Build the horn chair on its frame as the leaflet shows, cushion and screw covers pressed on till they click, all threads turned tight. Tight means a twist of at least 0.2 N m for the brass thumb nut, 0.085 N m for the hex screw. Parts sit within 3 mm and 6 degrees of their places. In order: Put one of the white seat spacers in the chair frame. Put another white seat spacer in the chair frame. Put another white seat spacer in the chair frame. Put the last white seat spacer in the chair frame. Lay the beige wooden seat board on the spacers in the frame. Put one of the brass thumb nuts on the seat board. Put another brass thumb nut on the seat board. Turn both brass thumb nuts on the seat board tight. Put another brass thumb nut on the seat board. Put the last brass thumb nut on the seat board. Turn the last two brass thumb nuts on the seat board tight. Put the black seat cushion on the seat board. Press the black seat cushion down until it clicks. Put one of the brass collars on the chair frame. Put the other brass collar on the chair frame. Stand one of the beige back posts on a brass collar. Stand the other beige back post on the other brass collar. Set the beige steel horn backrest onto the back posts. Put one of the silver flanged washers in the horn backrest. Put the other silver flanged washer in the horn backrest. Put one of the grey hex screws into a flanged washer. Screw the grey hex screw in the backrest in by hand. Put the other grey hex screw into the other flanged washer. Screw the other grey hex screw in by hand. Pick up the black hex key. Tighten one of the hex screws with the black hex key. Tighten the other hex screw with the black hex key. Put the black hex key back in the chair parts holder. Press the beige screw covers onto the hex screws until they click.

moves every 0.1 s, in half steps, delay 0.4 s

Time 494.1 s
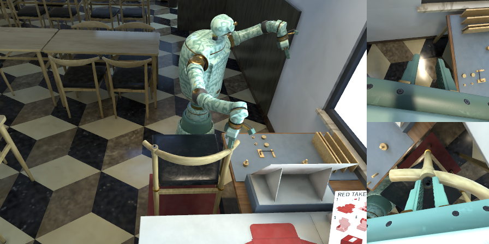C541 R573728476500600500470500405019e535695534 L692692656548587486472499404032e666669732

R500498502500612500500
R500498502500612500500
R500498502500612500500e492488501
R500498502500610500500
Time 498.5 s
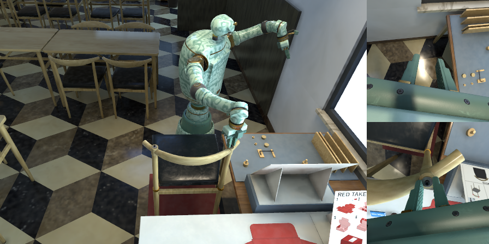C541 R573728476500600500590500543019e532688534 L692692656548587486472499404032e666669732

R500498500500602498500
R500498500498602498500
R500498500498604500500
R500498500500602500500
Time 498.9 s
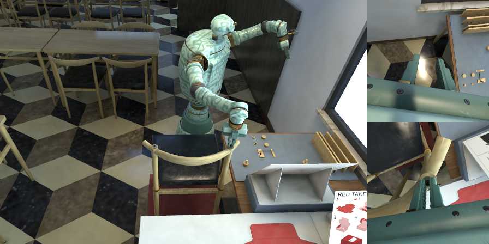C541 R573728476500600500596500471009e531685534 L692692656548587486472499404032e666669732

R502498500500594498500
R502498500500558498500
R502498500500522500500
hold
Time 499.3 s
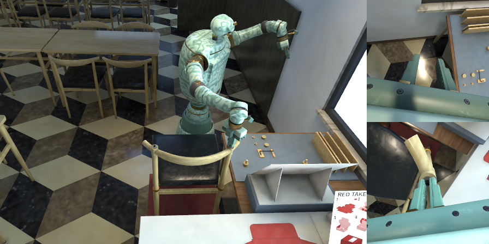C541 R573728476500600500548500413008e531684534 L692692656548587486472499404032e666669732

hold
R500498500498498498512
hold
R500500500
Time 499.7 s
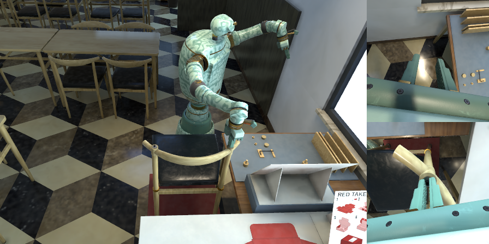C541 R573728476499600500523501403008e531684534 L692692656548587486472499404032e666669732

hold
R500496502
R500472502
R504448503500500498500
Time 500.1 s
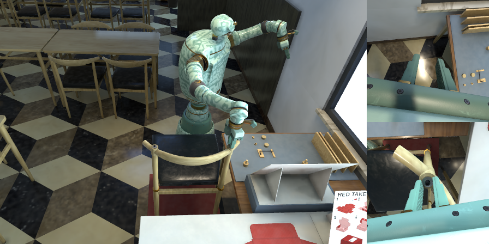C541 R573728476500600500524500403020e531684534 L692692656548587486473499404032e666669732

R533448511505502482503
R568462520509504465500
R593488524511504455500
R607510528511504453500
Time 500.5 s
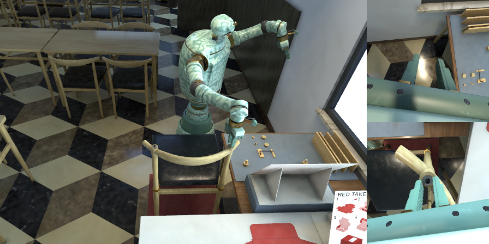C541 R574722476501600500524500403020e532682534 L692692656548587486473499404032e666669732

R611522529509502455500
R609528530508502461500e502522498
R603532530507502469500e514522500
R595530526504502474500
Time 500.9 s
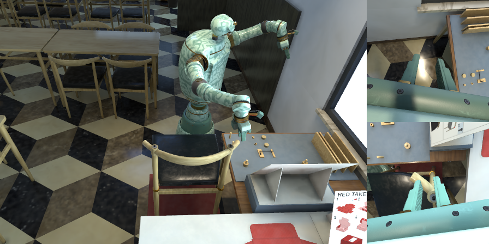C541 R592719481530595507521500402023e533683534 L692692656548587486473499404032e666669732

R578526522503500480500
R554522516502500488500
R527512508
hold
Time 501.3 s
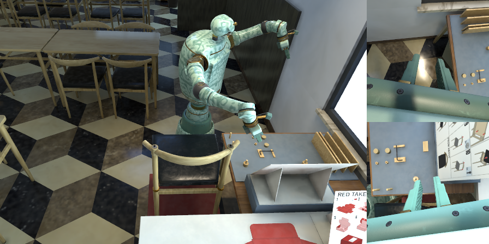C541 R615725487552585511520500402023e537688534 L692692656548587486473499404032e666668732

R500498500
hold
hold
B500501499
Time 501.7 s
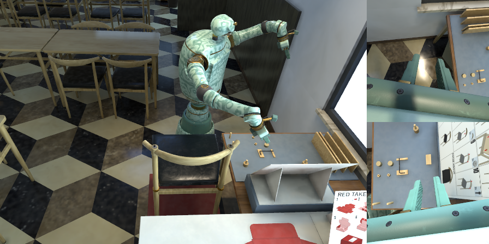C541 R622728489556582511520500402023e540690534 L692692656548587486472499404032e666669732

B500509494
B500522484
R501496506 B501535474
B501542469
B501543469
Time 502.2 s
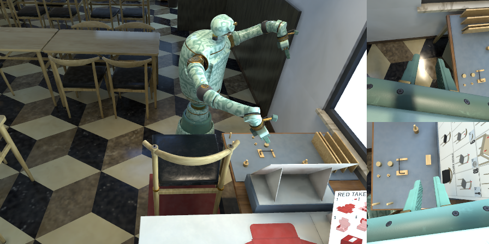C541 R622728489556582511519500402023e540690536 L692692656548587486472499404032e668669733

R498500500500500498500 B501537473
B500524482
hold
hold
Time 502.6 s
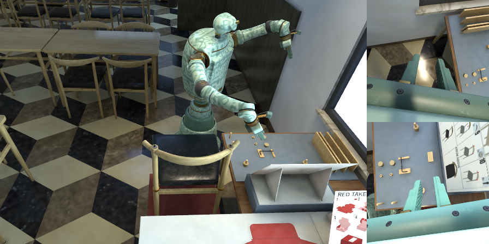C541 R616728498557582507512500401023e538690551 L700692658547587482465499406032e682669736

hold
hold
hold
hold
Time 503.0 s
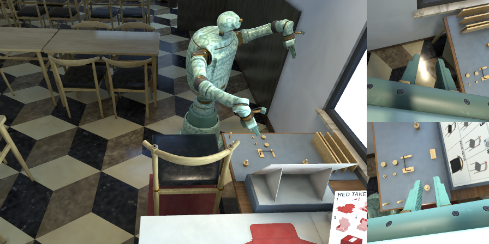C541 R613728502558582504507500400023e536690556 L703692659546587480461499408032e687669737

hold
hold
hold
R515514518500500498500
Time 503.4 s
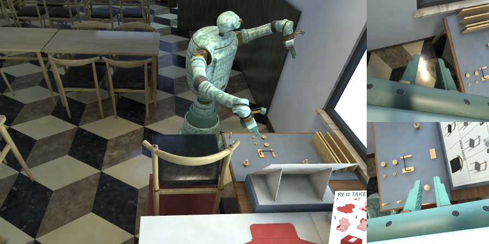C541 R613728502558582504507500400023e537690556 L703692659546587480461499408032e687669737

R535534538
R549550554501500496500
R559558563499500492500
R563564568500500490500
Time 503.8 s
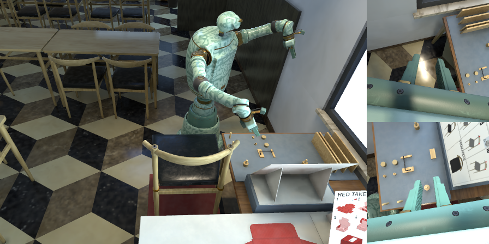C541 R613728502558582504507500400023e536691556 L703692659546587480461499408032e687669737

R563568566502500488500
R561570564502500488500
R559574563500502486500
R558576561501502482500
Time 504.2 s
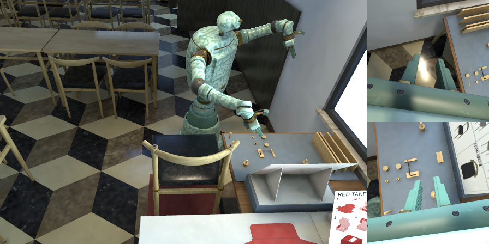C541 R625740514561579504507500400023e534696556 L703692659546587480461499408032e687669737

R554580559501500480500e521544507
R549584552501500480500
R545592547501502480500
R538596540501502480500
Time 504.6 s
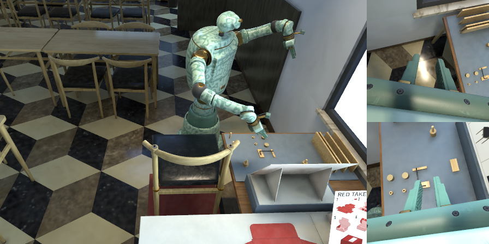C541 R638756528568573504506500400023e537705557 L703692659546587480461499408032e687669737

R530596531501500482500
R515582518500500490500
R505564509499502496500
R502534502
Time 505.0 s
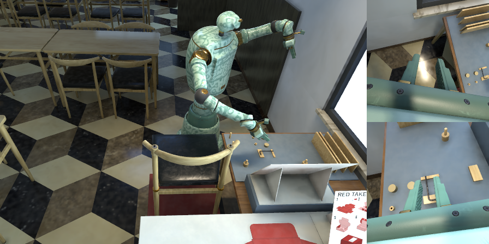C541 R649775539578563505506501400023e543718561 L703692659546587480461499408032e687668737

hold
hold
hold
R498520498
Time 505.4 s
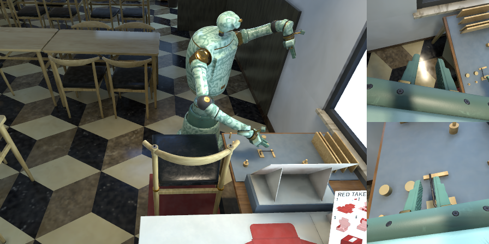C541 R652791542582557505506500400023e546730567 L703692659546587480461499408032e687668737

R496542497
R496544499
R496534499
R498528500
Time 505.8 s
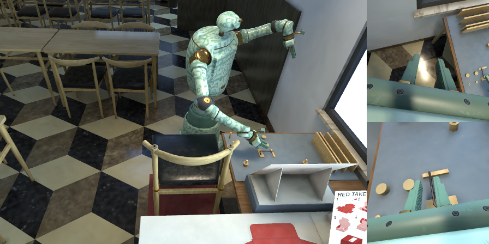C541 R652793542582557504505500400023e547731567 L703692659546587480461499408032e687668737

R500524500
R500516500
R500504502500502502477
hold
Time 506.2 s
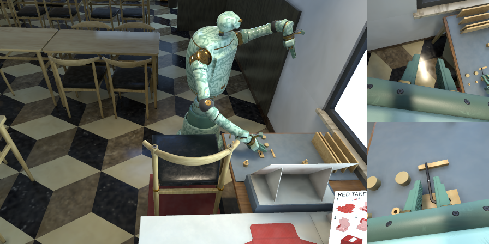C541 R652801541582557505506500400023e550737572 L703692659546587480461499408032e687668737

R498498498500500500500
hold
R500494500
R500474500
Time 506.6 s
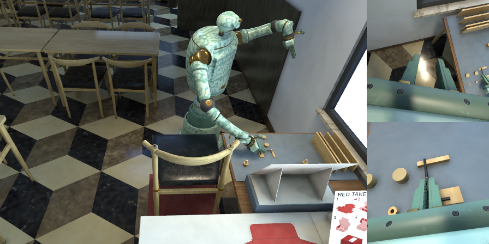C541 R652803542582558504505500400005e551738572 L703692659546587480461499408032e687668737

R500452500
R497440504500496502500
R497438508499488510500
R490446513493466531500
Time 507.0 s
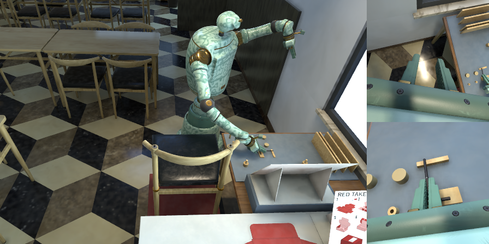C541 R652801541582558504505500400005e550737571 L703692659546587480461499408032e687668737

R479458517488444555500e558418474
R470462514478432563500e581420486
R466458511470426562500
R466456511465422555500
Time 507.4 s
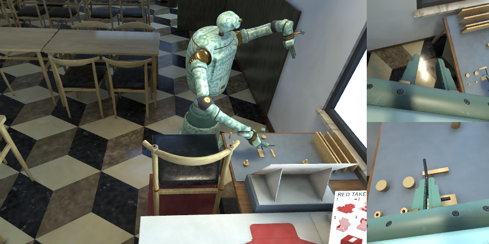C541 R651789543574566512517498401005e549726564 L703692659546587480461499408032e687668737

R467452507461420547500
R469450505454416536500
R473448504453414527500
R475446504453414519500
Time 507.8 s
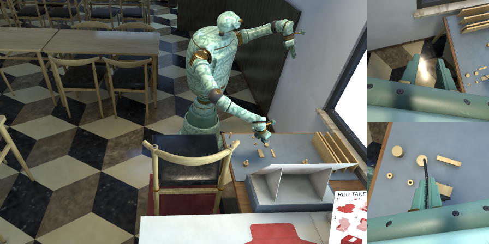C541 R644781546529593523566498425005e564711563 L703692659546587480461499408032e687669737

R477442505452412511500
R477438507455410503500
R478434509458408496500e433468476
R480430513463408488500
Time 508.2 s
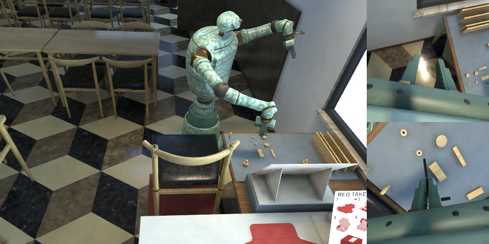C541 R638770546502600496598497479005e567701562 L703692659546587480461499408032e687669737

R479424517468408485500
R478414523473410480500
R474412528479416479500
R474422526485434482500
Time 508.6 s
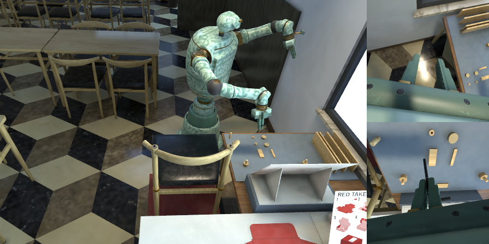C541 R633756548518594470589498546005e552695557 L703692659546587480461499408032e687669737

R481440519492454487500
R490468511497476493500
R497488504
R500498500500498500500
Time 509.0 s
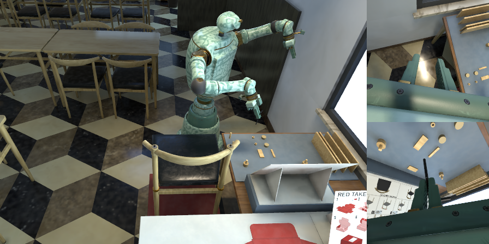C541 R627738553549584474546500589005e529693557 L703692659546587480461499408032e687669737

hold
hold
hold
B498498499
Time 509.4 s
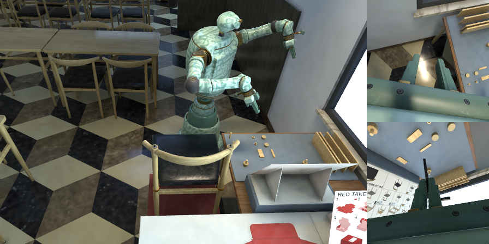C541 R626734555554582479536500593005e525693557 L703692659546587480461499408032e687669737

B495493498
B492488497
B489483495
B486479493
B483475492
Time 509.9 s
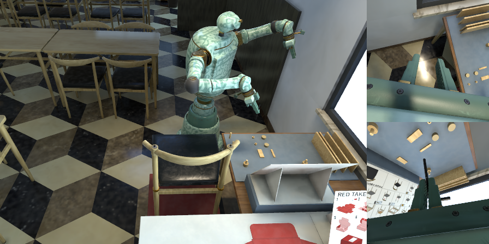C541 R626734554553582479536501593005e523693557 L703692658546587480461499408032e685669736

R498498502 B481471491
B478467490
B476464489
B475462488
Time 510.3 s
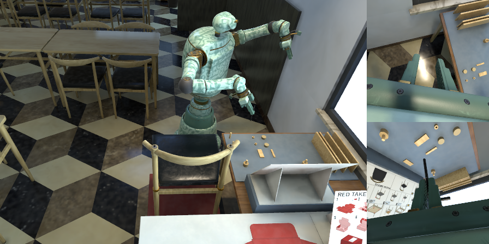C541 R614734550553582478538500593005e510693554 L693692653545587479459499409032e676669731

B473459487
B472458487
B471458487
B471458487
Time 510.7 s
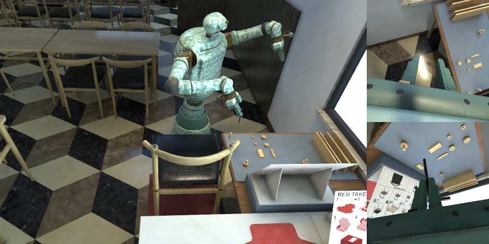C541 R592734544552582476541500591005e488693551 L674692643545587478456499410032e660669722

B471457487
B472458487
B474460487
B475463488
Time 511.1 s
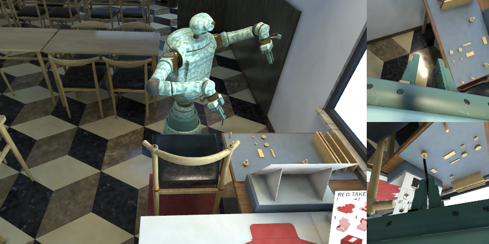C541 R566734536551582474544500590005e462693547 L651692633544587476453499412032e639669711

B476465489
B479468490
B481471492
B484476493
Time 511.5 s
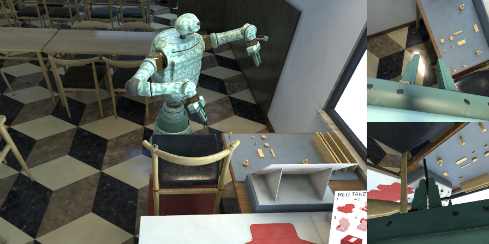C541 R539734530551582472548500588005e436693545 L628692623543587474449499414032e620669702

B487480494
B490485495
B493490497
B496495498
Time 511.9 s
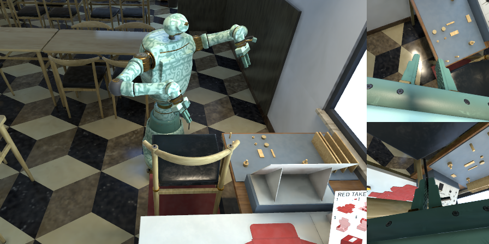C541 R519734526550582471550500587005e418693544 L611692616542587473447500415032e606669696

hold
hold
hold
hold
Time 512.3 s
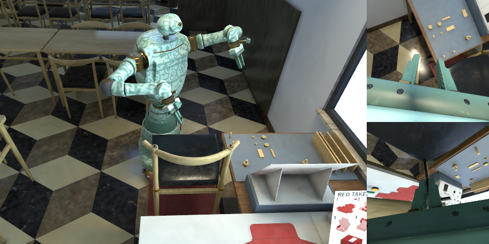C541 R510734524549582470551500586005e411693544 L603692614542587473446500416032e601669694

R496496497
R487476480
R472454457
R459434437
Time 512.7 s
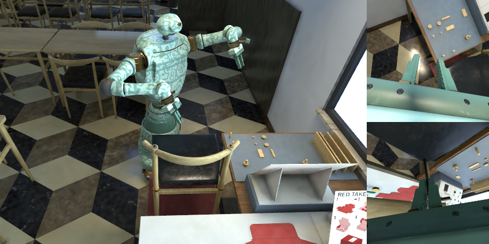C541 R510734524549582470551500586005e411693544 L603692614542587472446499416032e600669694

R451422424
R447418419
R446420417
R446424415
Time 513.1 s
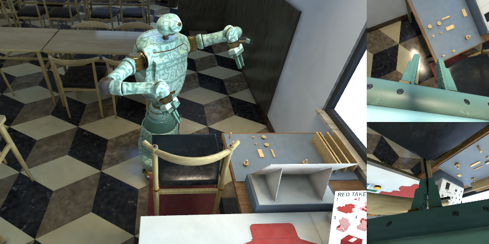C541 R506728518549582470551500586005e407690545 L604692614542587472446499416032e601669694

R444428413500502502500
R443436409
R441450406
R446486415498504500500
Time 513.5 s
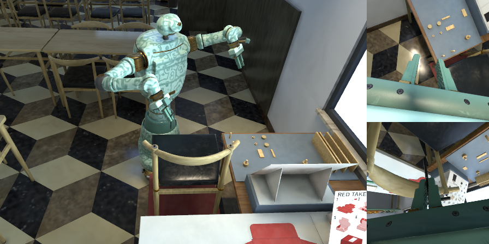C541 R495710500550582471551500586005e405687546 L603692614542587472446499416032e601669694

R454522428
R470538455
R489538482e494506499
R498530498
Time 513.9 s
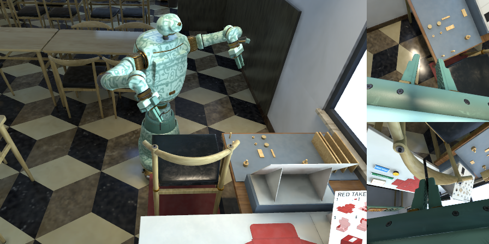C541 R483698481550582472551499586005e411684544 L603692614542587472446499416032e601669694

R500520502
R500512500
R500504500
hold
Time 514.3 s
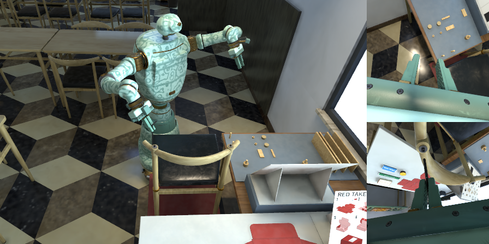C541 R477706472549582470552500585005e410685544 L603692613542587472446499416032e601669694

hold
R502502500500510500500
R505506497500520498500
R507506495500524498500
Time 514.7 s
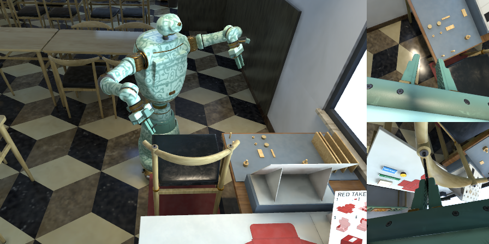C541 R478708472549582470552500585005e410686544 L603692613542587472446499416032e601669694

R507506497498522498500
R504510499498514498500
R500514500
hold
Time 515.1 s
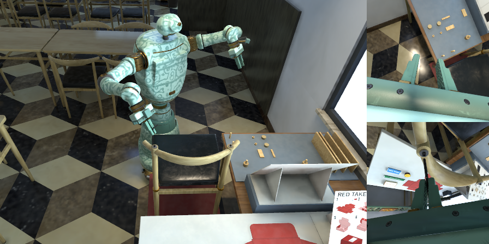C541 R478709472546582465562499579005e409686545 L603692614542587472446499416032e601669694

R500502502
R500500502
hold
hold
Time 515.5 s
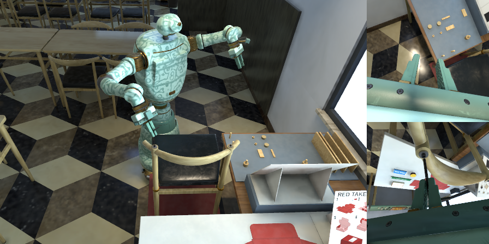C541 R479711471544581461567499575005e409687545 L603692613542587472446499416032e601669694

R500502500
R500506500
R500508500
R498510500
R498510502
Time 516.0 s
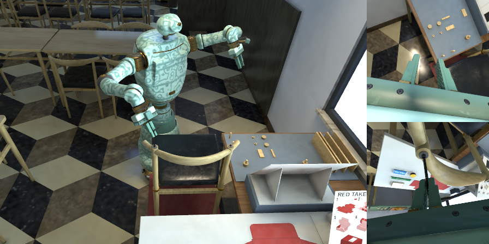C541 R479712471544581461567499575005e408687545 L603692614542587472446499416032e601669694

R498510502
hold
R500500500
hold
